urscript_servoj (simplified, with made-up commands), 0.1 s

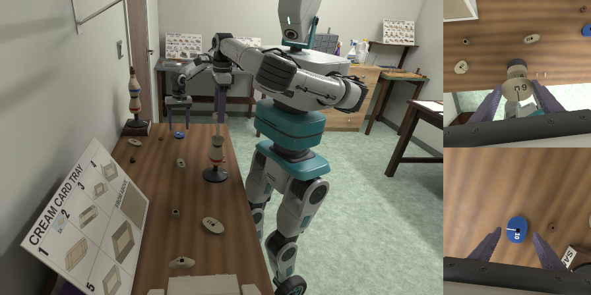R joints 91 93 -113 110 -98 70 -58, 324 -479 53, -1 0 -100, 97 -23 -1, 76. L joints 106 0 -84 96 -74 94 78, 327 -77 278, 0 0 -100, -34 -94 0, 73. Torso joints 401. Base. Camera 821 744 667, -47 -74 -48, -86 50 7
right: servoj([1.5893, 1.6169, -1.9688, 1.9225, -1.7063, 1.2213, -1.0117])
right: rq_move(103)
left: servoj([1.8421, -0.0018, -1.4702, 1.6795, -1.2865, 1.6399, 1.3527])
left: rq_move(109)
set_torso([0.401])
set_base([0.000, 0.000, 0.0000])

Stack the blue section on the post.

right: servoj([1.5820, 1.6131, -1.9739, 1.9185, -1.7091, 1.2094, -1.0106])
left: servoj([1.8364, -0.0020, -1.4758, 1.6823, -1.2925, 1.6348, 1.3533])
left: rq_move(129)
set_base([0.000, 0.000, -0.0003])
